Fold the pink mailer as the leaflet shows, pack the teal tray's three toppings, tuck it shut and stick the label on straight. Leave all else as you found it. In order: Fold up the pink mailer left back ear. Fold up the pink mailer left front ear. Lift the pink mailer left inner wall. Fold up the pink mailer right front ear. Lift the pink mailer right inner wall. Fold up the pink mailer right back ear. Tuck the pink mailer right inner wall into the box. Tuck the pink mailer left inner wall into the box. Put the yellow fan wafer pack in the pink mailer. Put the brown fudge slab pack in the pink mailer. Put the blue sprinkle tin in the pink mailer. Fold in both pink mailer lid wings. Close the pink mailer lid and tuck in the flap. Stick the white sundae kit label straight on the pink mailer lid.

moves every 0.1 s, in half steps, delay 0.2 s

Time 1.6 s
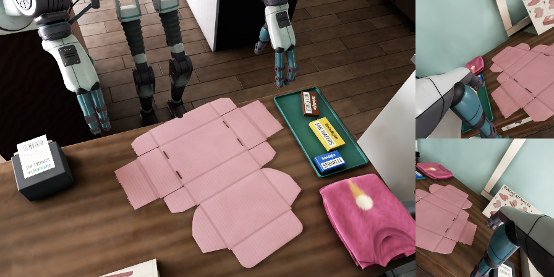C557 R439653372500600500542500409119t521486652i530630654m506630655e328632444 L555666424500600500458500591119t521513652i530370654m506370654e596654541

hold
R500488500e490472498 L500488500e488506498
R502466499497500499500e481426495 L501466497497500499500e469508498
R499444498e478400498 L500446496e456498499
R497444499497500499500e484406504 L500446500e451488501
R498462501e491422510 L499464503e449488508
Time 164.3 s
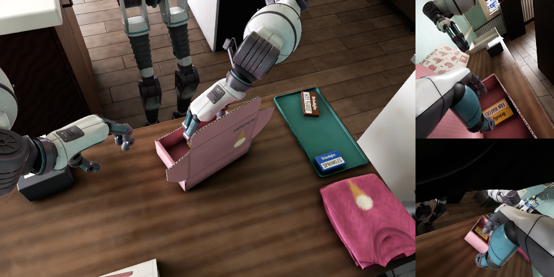C557 R451658339521597515567474569056t521520653i530596655m506596655e365610401 L510676376501600499580500559066t521485653i530400654m506399655e575653488

L565492583503494501500
L567498587503494501500
L569498582
L578502572502498499500
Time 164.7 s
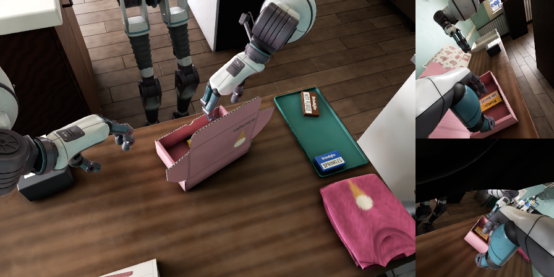C557 R452658340521597515567475569056t521520653i530596655m506596655e365610401 L523672393500600499578501563065t521485653i530400654m506399655e587654505

L587500559
L597502540503502501500
L603504524503508501500
L608506516502514499500
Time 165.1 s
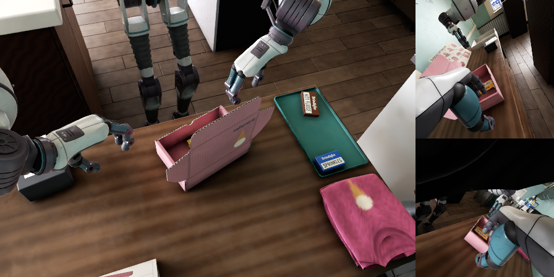C557 R452658340521597515567475569056t521520653i530596655m506596655e365610401 L541672406500600499577500563065t521485653i530400654m506399655e597650521

L606510515502518499500
L600518517502526499500
L592524523502532499500
L579528523500536500500
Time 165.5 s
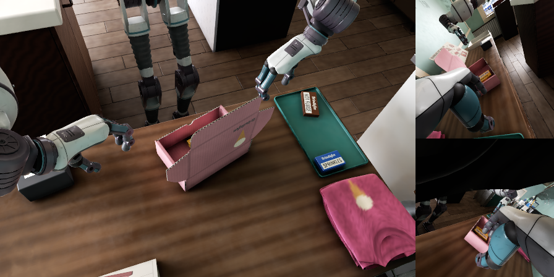C557 R452658339521597515567475569056t521520653i530596655m506596655e365610401 L563674410500600500586500552065t521485653i530400654m506399655e604644527

L570530523500536500500
L566530522502536499500
L564530523502536499500
L564530523501536497500
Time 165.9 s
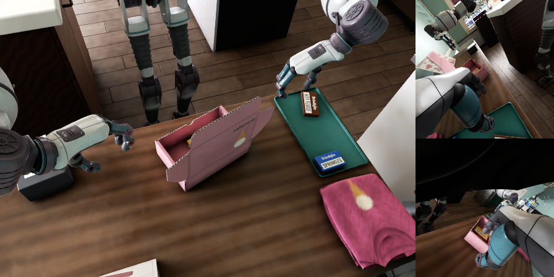C557 R452658340521597515567475569056t521520653i530596655m506596655e365610401 L579680415499600499596501527065t521485653i530400654m506399655e606641528

L564532523501538497500
L564530523503538497500
L553526519504530498500
L528514510502516499500
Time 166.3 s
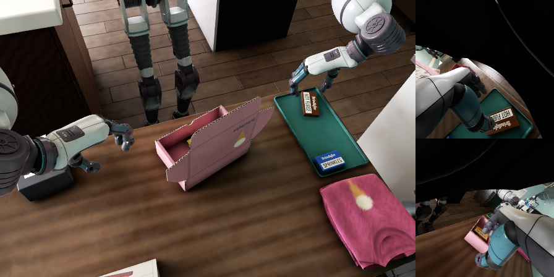C557 R452658339521597515567475569056t521520653i530596655m506596655e365610401 L593686420499600499600501500065t521485653i530400654m506399655e607638525

L507506501501506497500
hold
hold
L498500501
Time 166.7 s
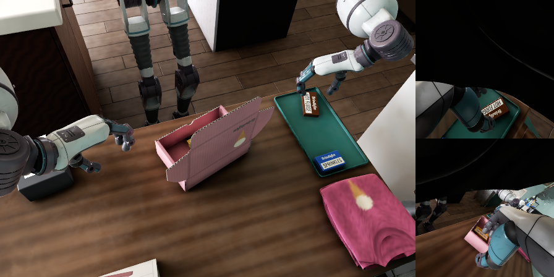C557 R452658339521597515567475569056t521520653i530596655m506596655e365610401 L597688421500600500600500492065t521485653i530400654m506399655e608637523

L500502500
L501526497
L500556496500502500500
L498562496500504500500
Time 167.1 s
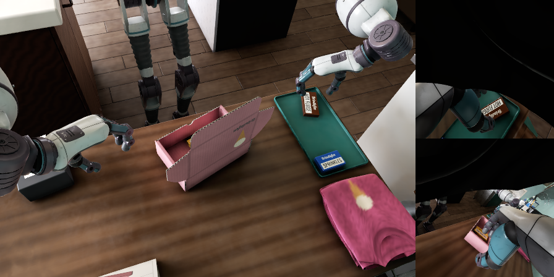C557 R452658339521597515567475569056t521520653i530596655m506596655e365610401 L597690421500600500600500492065t521485653i530400654m506399655e607637523

L501544497
L501530497
L500530500
L499520503
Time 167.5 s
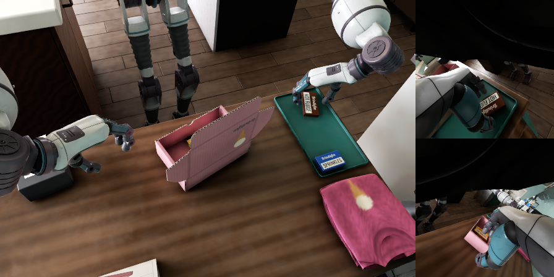C557 R452658339521597515567475569056t521520653i530596655m506596655e365610401 L597701420500600500600500491065t521485653i530400654m506399655e605641521

L501508502
hold
hold
Lt500498500i500501500m500501500
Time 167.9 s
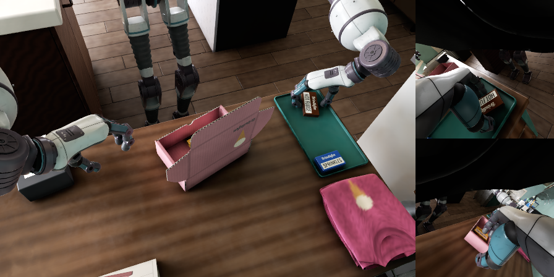C557 R451658340521597515567475569056t521520653i530596655m506596655e365610401 L597703421500600500600500491065t521485653i530400654m506399654e604641521

Lt500495500i500505500m500504500
Lt500492500i500508500m500508500
L502504499t500488500i500511500m500511500
Lt500488500i500511500m500506500
Li500504500m500499500
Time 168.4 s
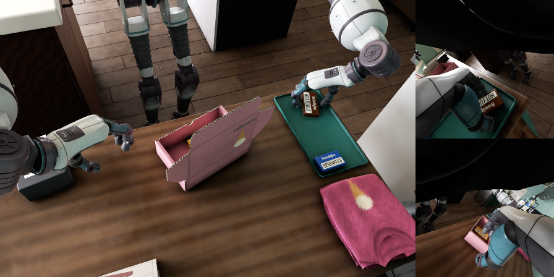C557 R452658340521597515567475569056t521520653i530596655m506596655e365610401 L597703421500600500600500491056t521481653i530404654m506405654e604641521

Lt500501500i499500500m500501500
Lt500496499i500503499m500503499
Lt501492498i500506499m500505499
Lt501489498i500507499
Lt501488498i500508499m500504499
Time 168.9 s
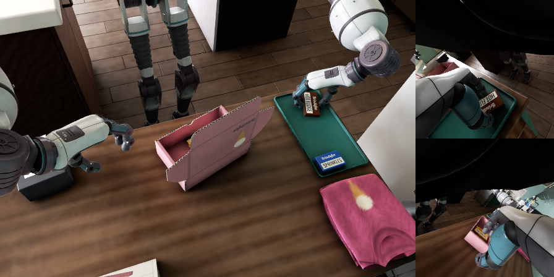C557 R452658340521597515567475569056t521520653i530596655m506596655e365610401 L597703421500600500600500490047t521477653i530409654m506410654e604641521

hold
Li500509499
L500502500
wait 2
L503498501
L503464501
L500418500
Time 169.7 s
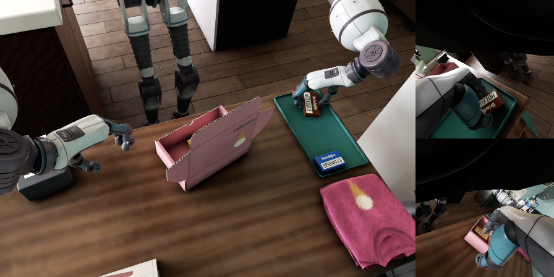C557 R452658339521597515567475569056t521520653i530596655m506596655e365610401 L597703421500600500600500490045t521476653i530410655m505410654e604641521

L492390497500496500500
L481394495500490500500
L465416489501480502500e512482508
L447438483501468502500
